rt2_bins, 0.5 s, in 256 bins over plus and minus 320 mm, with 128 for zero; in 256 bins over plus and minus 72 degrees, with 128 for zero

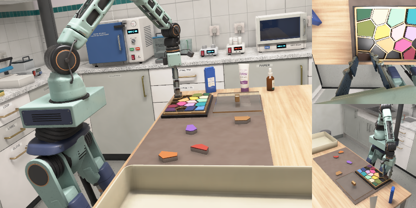R 345 431 68, 0 1 -100, 27 -96 -1, 45. Base. Camera 683 -1064 447, -28 92 -27, 96 25 -12

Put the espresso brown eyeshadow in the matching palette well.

0 128 128 125 127 127 129 144 128 128 128
